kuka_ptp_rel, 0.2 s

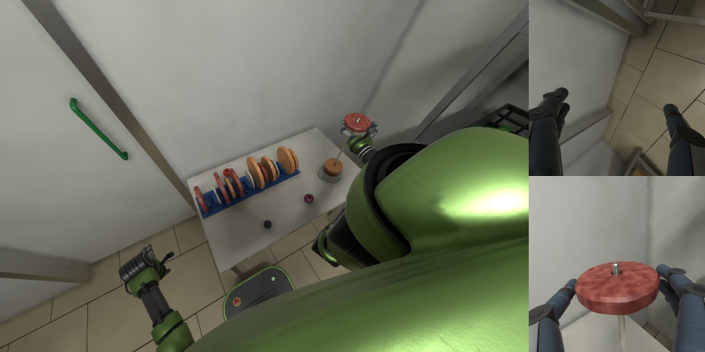R joints 69 7 107 82 -70 24, 447 -694 407, 77 -64 2, -64 -77 0, 106, tips 0 -61 146, 12 62 147, -12 62 147. L joints 16 -13 103 0 -91 0, 448 326 43, 60 18 -78, -75 -21 -63, 126, tips 0 75 145, 12 -74 147, -12 -74 147. Torso joints 647. Base. Head -29 56. Camera 95 -36 922, 49 -27 -83, -48 -88 0

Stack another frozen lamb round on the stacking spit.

R: PTP_REL {A1 -0.01, A2 -1.32, A3 -6.35, A4 2.85, A5 0.72, A6 -8.15}
R: GRIP(91.4)
